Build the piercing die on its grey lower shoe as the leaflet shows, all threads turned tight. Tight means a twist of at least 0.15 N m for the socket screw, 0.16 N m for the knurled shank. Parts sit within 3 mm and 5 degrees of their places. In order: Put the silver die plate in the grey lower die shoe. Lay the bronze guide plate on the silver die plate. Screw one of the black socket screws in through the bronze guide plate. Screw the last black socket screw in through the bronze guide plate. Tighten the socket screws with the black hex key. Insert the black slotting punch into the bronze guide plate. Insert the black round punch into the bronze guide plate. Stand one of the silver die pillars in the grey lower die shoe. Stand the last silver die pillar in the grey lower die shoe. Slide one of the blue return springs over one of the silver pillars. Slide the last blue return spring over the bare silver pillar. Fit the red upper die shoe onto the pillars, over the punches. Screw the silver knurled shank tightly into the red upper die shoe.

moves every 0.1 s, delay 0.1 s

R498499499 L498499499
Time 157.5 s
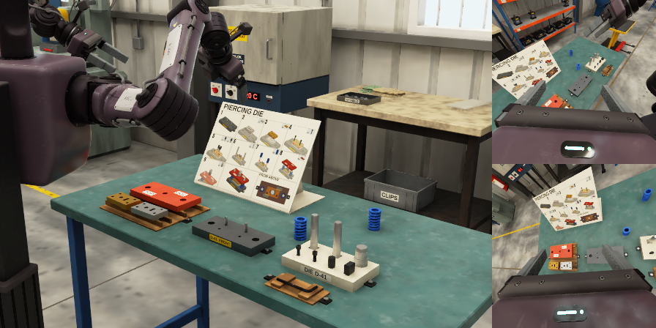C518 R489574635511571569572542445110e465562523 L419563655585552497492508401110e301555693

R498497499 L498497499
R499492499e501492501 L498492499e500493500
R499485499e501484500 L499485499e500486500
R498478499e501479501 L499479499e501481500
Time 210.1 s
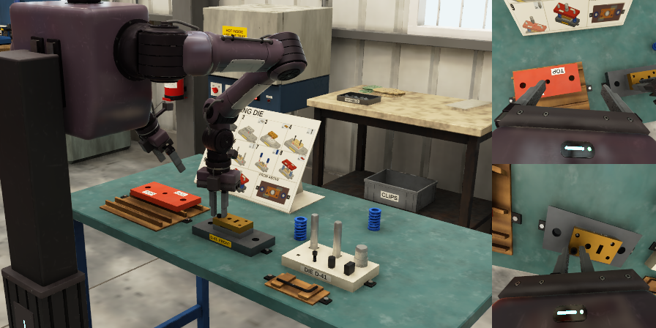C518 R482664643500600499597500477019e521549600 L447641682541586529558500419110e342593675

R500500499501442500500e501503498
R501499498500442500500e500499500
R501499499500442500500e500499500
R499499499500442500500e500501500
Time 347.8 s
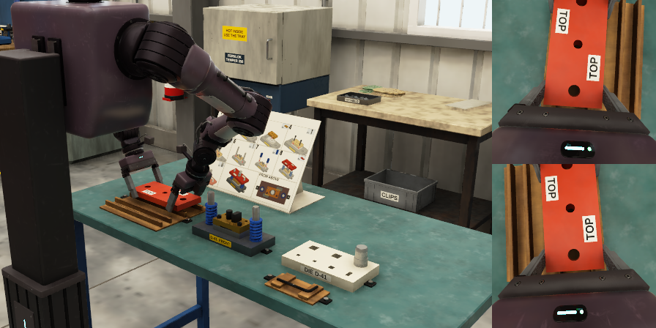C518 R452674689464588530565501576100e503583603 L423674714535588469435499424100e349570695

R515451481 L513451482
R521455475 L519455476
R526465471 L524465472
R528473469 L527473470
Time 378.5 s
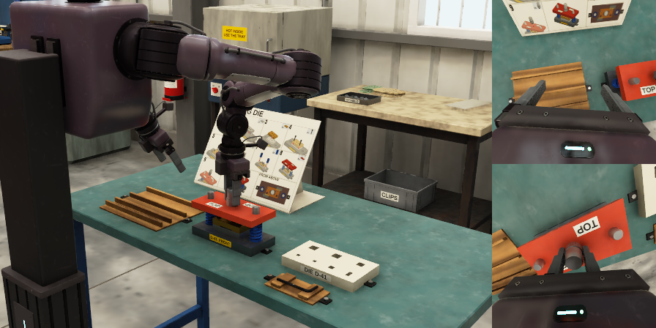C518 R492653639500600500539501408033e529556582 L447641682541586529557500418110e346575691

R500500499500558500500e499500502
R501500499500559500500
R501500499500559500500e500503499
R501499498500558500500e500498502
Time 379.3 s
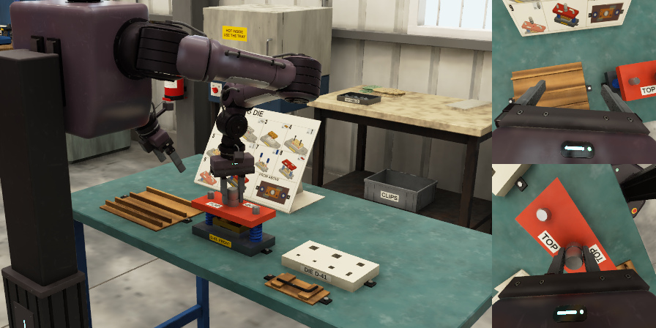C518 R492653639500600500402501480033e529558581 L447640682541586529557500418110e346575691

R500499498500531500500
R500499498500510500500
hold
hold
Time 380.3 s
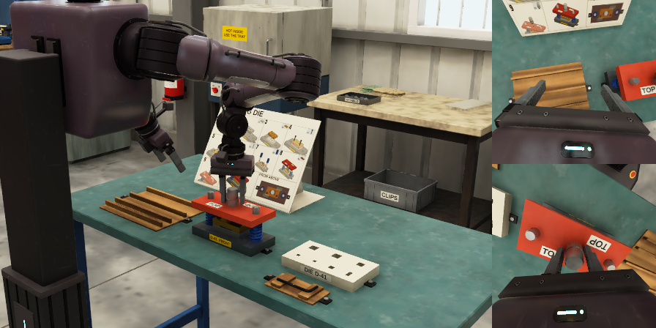C518 R492653639501600500402501520040e529558581 L447640682541586529557500418110e346575691

R499500499500494500500
R499500499500472500500
R499500499500452500500e501489505
R499499499500443500500
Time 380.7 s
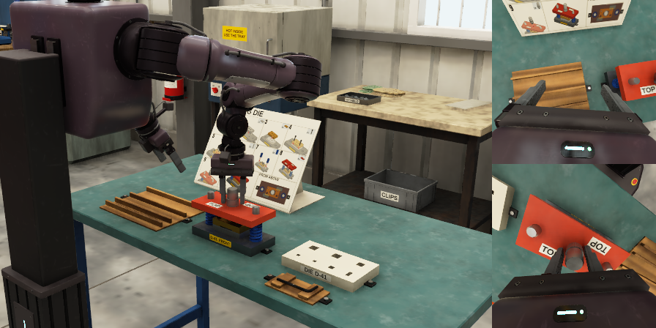C518 R492653639501600500400501501040e529557581 L447641682541586529557500418110e346575691

R500499500500442500500
R499500499500442501500e500488506
R500499499500442500500
R500499499500442500500
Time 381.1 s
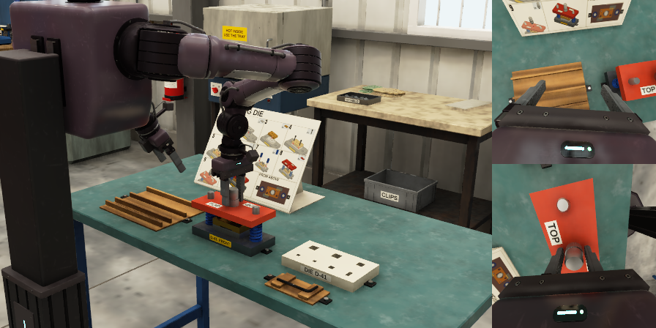C518 R492653639500600500435500424040e529552584 L447641682541586529557500418110e346575691

R499499498500442500500e498488508
R499499498500441500500
R499499499501441500500e497485509
R500500499501442501500
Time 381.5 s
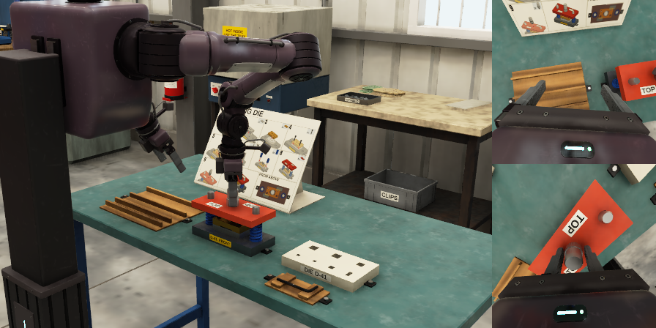C518 R492653639500600500518500402040e529546587 L447640682541586529557500418110e346575691

R500499499500442500500
R500499499500442500500
R500499499500442500500e497493507
R500500499500442500500e499497503
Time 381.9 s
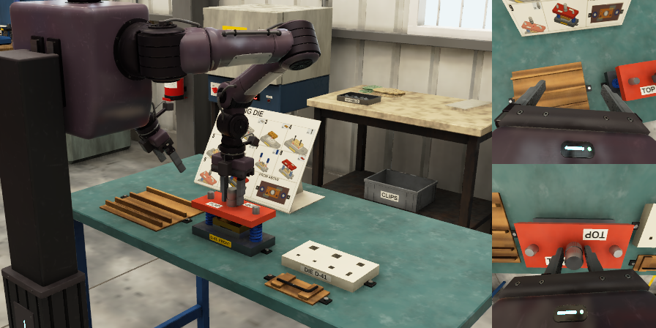C518 R492653639500600500588500452040e527540590 L447640682541586529557500418110e346575691

R500500498500442500500e500500501
R500499498500441500500e501502499
R499499499500441500500
R499500499500442500500e500500501
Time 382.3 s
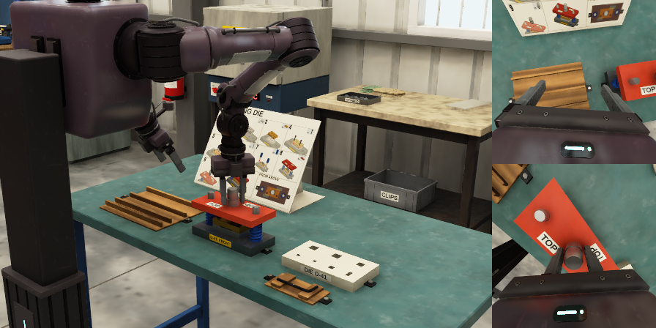C518 R492653639500600499593500538040e527540590 L447641682541586529557500418110e346575691

R500499499500442500500e501502499
R500499499500442501500e501503499
R500499499500447501500
R500500498500469500500
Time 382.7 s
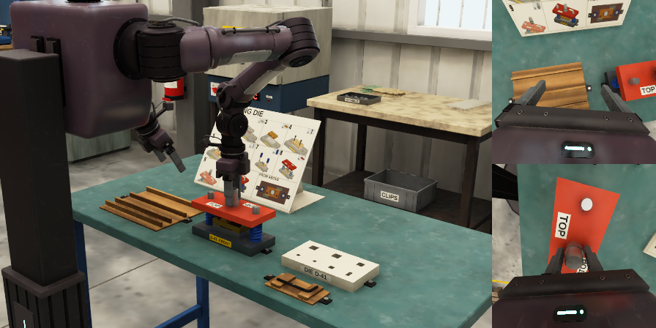C518 R492653639500600500529500596040e527540591 L447640682541586529557500418110e346575691

hold
R499500499500499500500
hold
hold
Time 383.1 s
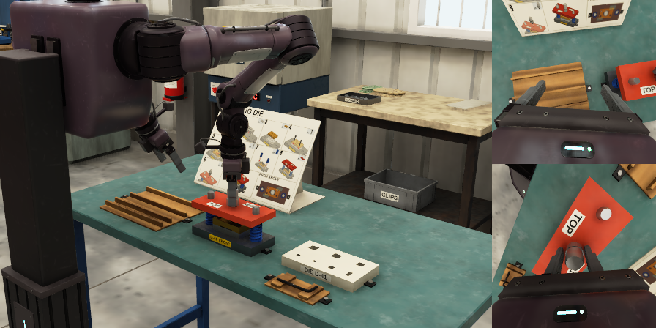C518 R492653639500600499502500600040e527538591 L447640682541586529557500418110e346575691

R500499499500500500460
hold
hold
hold
hold
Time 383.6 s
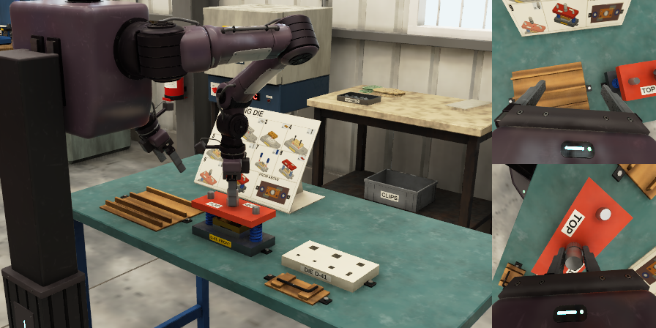C518 R492653639500600499502501600033e527538591 L447641682541586529557500418110e346575691

hold
R500500498500506500500
R500500498500527500500
R500500498500548500500
R500500498500557500500
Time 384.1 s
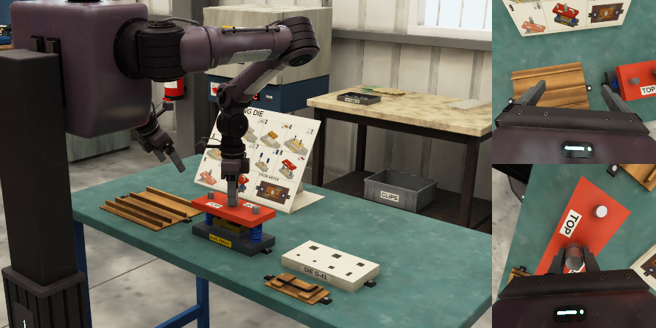C518 R492653639500600499520501598033e527540590 L447640682541586529557500418110e346575691

R500500498500558500500
R500500498500558499500
R500500499500558499500
R500499499500559500500
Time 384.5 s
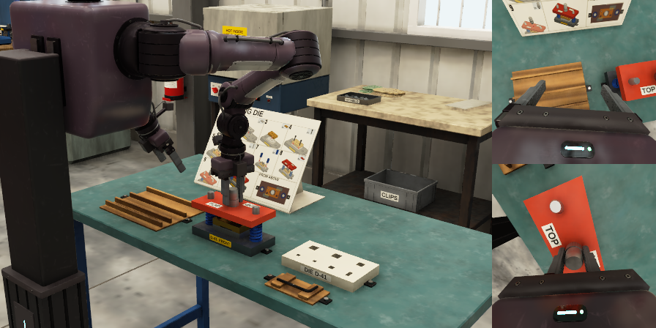C518 R492653639500600500588500548033e529547586 L447640682541586529557500418110e346575691

R500499499500559500500e500511496
R500499499500558500500
R500499499500558500500
R500499499500558500500
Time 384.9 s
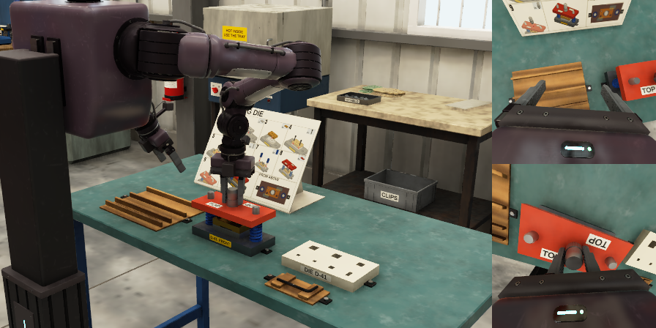C518 R492653639499600500592501462033e529552583 L447641682541586529557500418110e346575691

R500499499500558500500
R500499499499559500500e499509498
R500499499499559500500
R500499499500558500500e499500502
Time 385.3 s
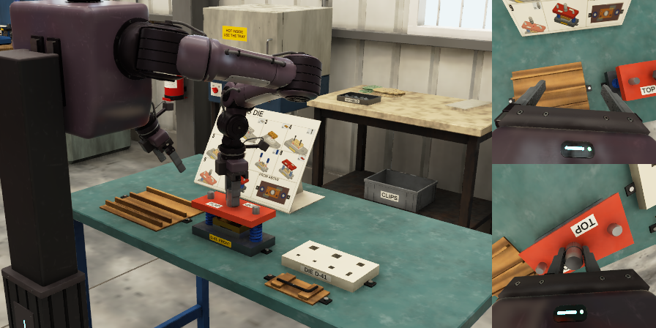C518 R492653639500600500529501404033e529558581 L447641682541586529557500418110e346575691

R500499499500558500500
R500499499500558500500e499501502
R500499499500558500500e500497503
R500499499500559500500e500499502
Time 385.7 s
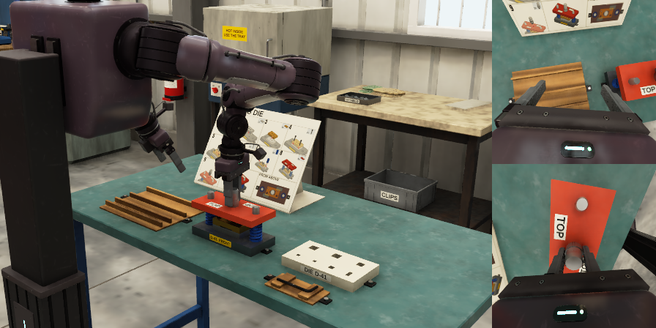C518 R492653639500600501435501424033e529558581 L447641682541586529557500418110e346575691

R500499498500559500500e500499501
R500499498500559500500
R500499499500555500500e500496503
R500499499500534500500
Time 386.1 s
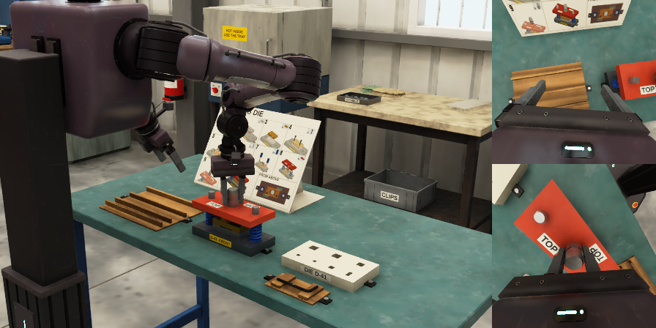C518 R492653639500600500401500489034e529559581 L447640682541586529557500418110e346575691

hold
hold
R500499499501502500523
hold
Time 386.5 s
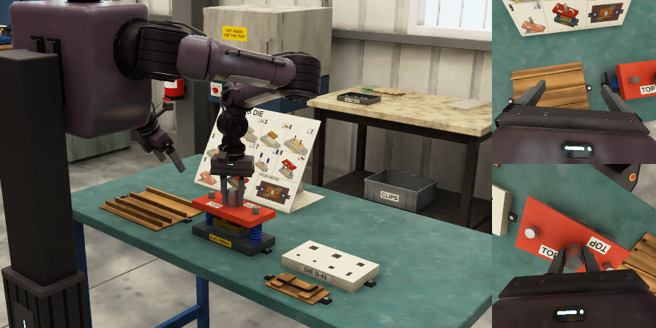C518 R492653639500600500401500517033e529557581 L447640682541586529557500418110e346575691

R500499499500502500500
hold
R499500499
hold
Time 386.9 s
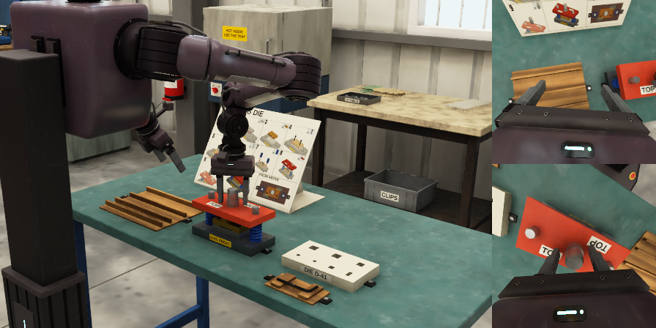C518 R492653639500600500402500519056e529557581 L447640682541586529557500418110e346575691

hold
R499493499
R500482499e503487500
R500474499e504476502
R499472498e503468505
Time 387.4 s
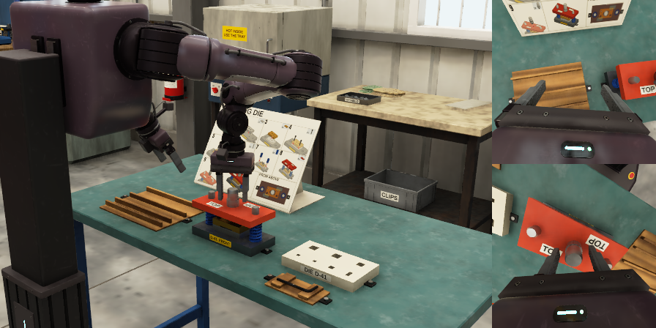C518 R492648639500600500402500519056e530552581 L447640682541586529557500418110e346575691

R505471493499493498500e502467503
R515470485497482496500e501459499
R524476477494472493500e500457497
R531486472493465491500e501468491
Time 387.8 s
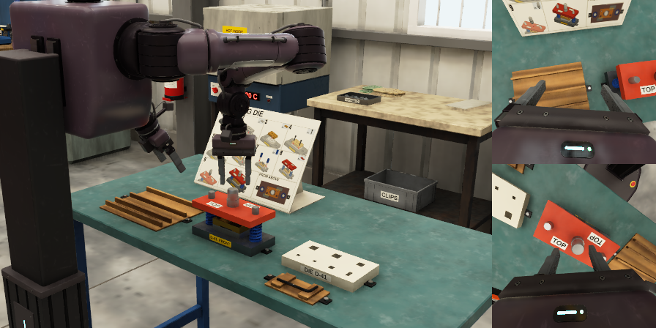C518 R495637636503600499400503506056e531539581 L447640682541586529557500418110e346575691

R533494470492461491500e502483487
R532497471492459491500e502487486
R531499473493459490500
R529499476493460490500
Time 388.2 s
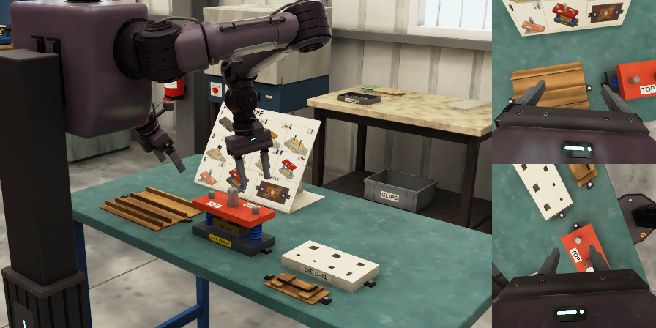C518 R509633624519598494414514450056e532529576 L447640682541586529557500418110e346575691

R528500476492460490500
R528501477492459490500
R527502478493461490500e504509458
R526503478494463491500e502516446
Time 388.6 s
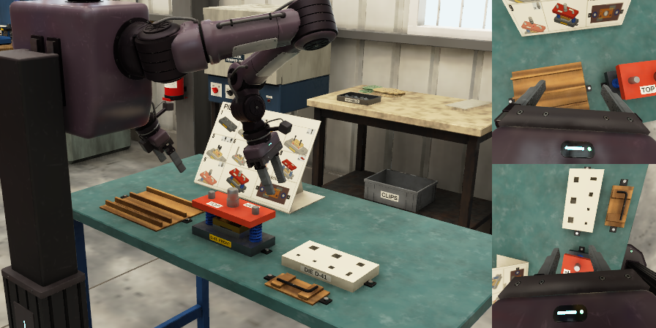C518 R522634614535594501462515409056e533527564 L447640682541586529557500418110e346575691

R525504478494466492500
R523504480495471493500
R520505482495475493500
R518506484495476494500e479523442
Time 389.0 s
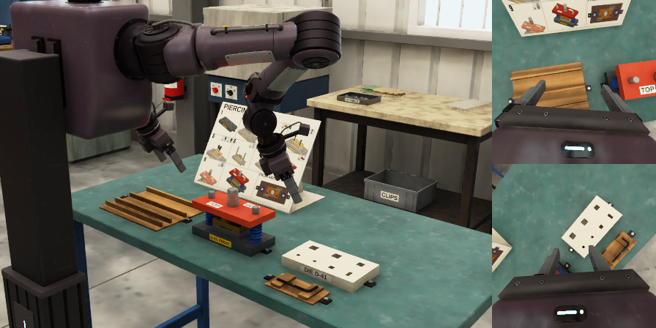C518 R534636605543589513512509401056e532533539 L447640681541586529557500418110e346575691

R516509487496479495500e478524448
R513512487497484496500
R507508493499491498500
R502502498500497499500
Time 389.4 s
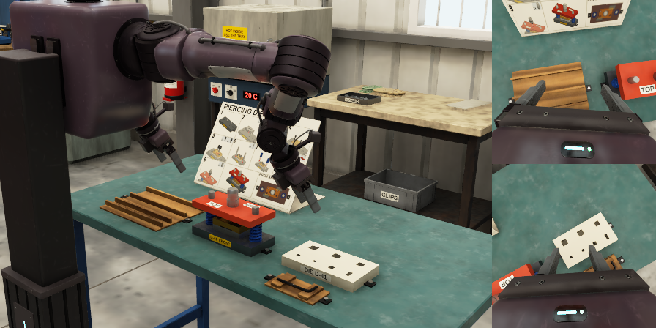C518 R541640599545587521542501409056e523542517 L447640681541586529557500418110e346575691

hold
hold
hold
R498499499
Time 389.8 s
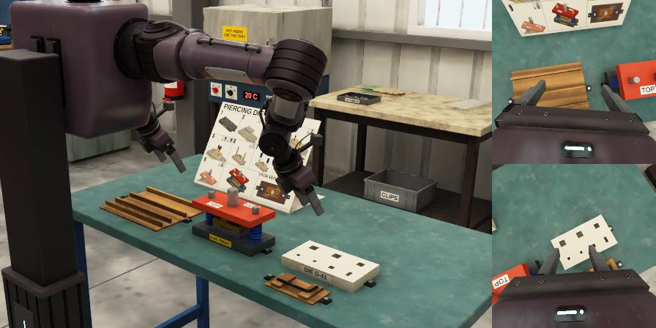C518 R542641599545587522544500410056e522543515 L447641682541586529557500418110e346575691

R497499499
hold
R498499500
hold
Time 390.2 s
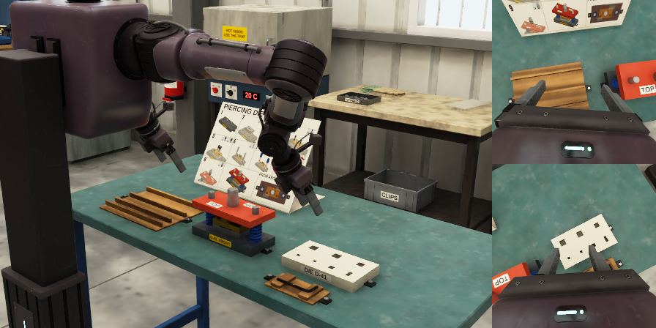C518 R542641598545587522544500410056e522543515 L447640681541586529557500418110e346575691

hold
hold
hold
hold
